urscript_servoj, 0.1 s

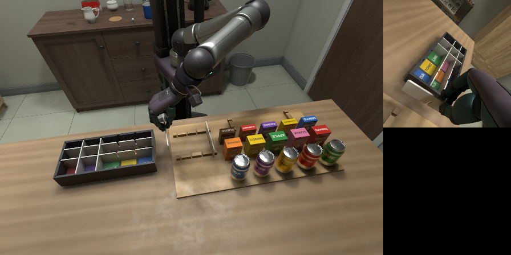R joints -29 61 -90 94 32 63 51, 453 -281 124, -3 0 -100, -32 -95 1, 0, tips 15 39 125, 24 53 126, 6 53 126, -10 42 57, -22 41 52. Torso joints 561. Base. Camera 905 -419 623, -59 31 -74, 49 87 -3
servoj([-0.5020, 1.0720, -1.5675, 1.6424, 0.5597, 1.0980, 0.8963])
rq_move(255)
set_thumb([0.015, 0.039, 0.125])
set_index([0.024, 0.053, 0.126])
set_middle([0.006, 0.053, 0.126])
set_ring([-0.010, 0.042, 0.057])
set_little([-0.022, 0.041, 0.052])
set_torso([0.561])
set_base([0.000, 0.000, 0.0000])

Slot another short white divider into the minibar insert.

servoj([-0.3123, 1.0510, -1.5130, 1.5926, 0.5543, 1.0074, 0.7889])
set_thumb([0.016, 0.048, 0.121])
set_index([0.023, 0.048, 0.124])
set_middle([0.006, 0.049, 0.124])
set_ring([-0.010, 0.043, 0.056])
set_little([-0.022, 0.042, 0.051])
set_base([0.000, 0.000, 0.0001])
